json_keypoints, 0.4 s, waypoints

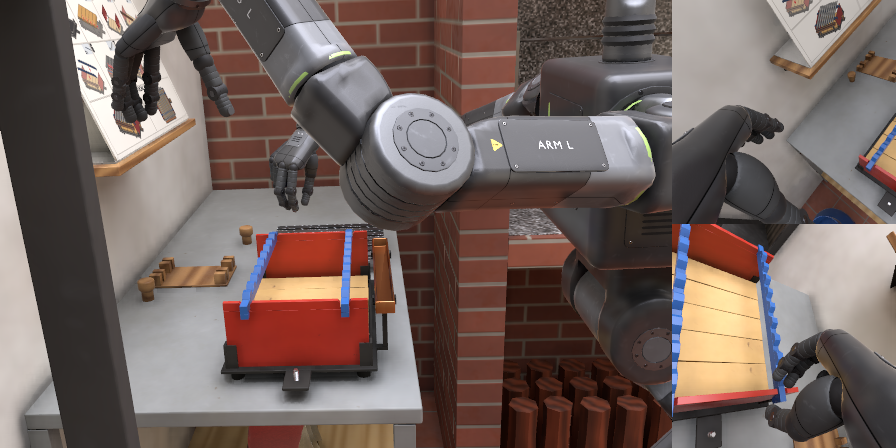R 487 -302 1016, 7 -3 -100, 55 84 1, 25, tips 15 26 125, 23 66 125, 6 67 125, -10 41 66, -22 40 59. L 561 156 1268, -11 -16 -98, -90 43 3, 96, tips 15 12 123, 21 -106 124, 4 -106 125, -13 -107 122, -28 -104 102. Base. Camera 351 899 1364, 5 -95 -31, -100 -4 -5
{"right": {"points": [478.8, -298.3, 1136.0, 474.9, -321.1, 1016.1, 499.8, -283.3, 1016.6], "thumb": [14.6, 26.5, 124.5], "index": [23.3, 66.5, 125.2], "middle": [6.3, 66.9, 125.2], "ring": [-10.0, 40.5, 66.0], "little": [-21.8, 39.5, 59.4]}, "left": {"points": [574.4, 175.6, 1385.7, 508.7, 180.8, 1269.9, 613.6, 131.4, 1266.2], "thumb": [15.1, 12.0, 123.1], "index": [21.1, -105.6, 124.2], "middle": [4.0, -106.2, 125.3], "ring": [-12.5, -106.9, 121.5], "little": [-28.1, -104.4, 102.2]}, "base": [0.0, 0.0, 0.000]}

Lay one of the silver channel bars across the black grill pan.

{"right": {"points": [457.7, -386.4, 1034.4, 456.0, -414.7, 915.5, 459.5, -369.0, 913.5], "thumb": [14.6, 26.6, 124.5], "index": [23.5, 65.7, 125.2], "middle": [6.3, 67.0, 125.2], "ring": [-10.0, 40.6, 66.2], "little": [-21.7, 39.5, 59.5]}, "left": {"points": [574.5, 175.1, 1385.8, 508.8, 180.5, 1269.9, 613.7, 131.1, 1266.2]}}
